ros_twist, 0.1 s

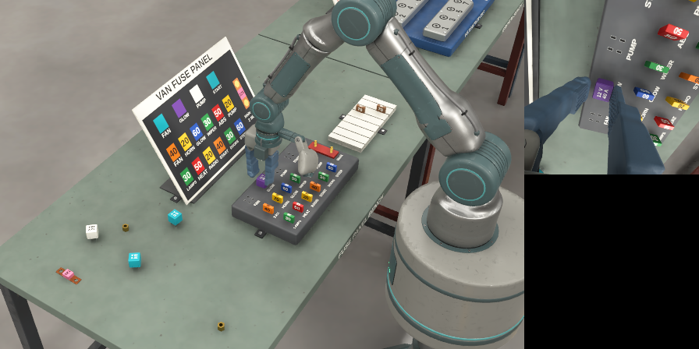R 524 -144 76, 1 -1 -100, -95 30 -1, 33. Base. Camera 192 1211 1346, 18 -72 -67, -97 -25 0

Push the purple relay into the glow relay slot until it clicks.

twist: {linear: {x: -0.001, y: 0.001, z: 0.106}, angular: {x: 0.00, y: 0.00, z: 0.00}}
gripper: {position: 0.033}
cmd_vel: {linear: {x: 0.000, y: 0.000}, angular: {z: 0.00}}
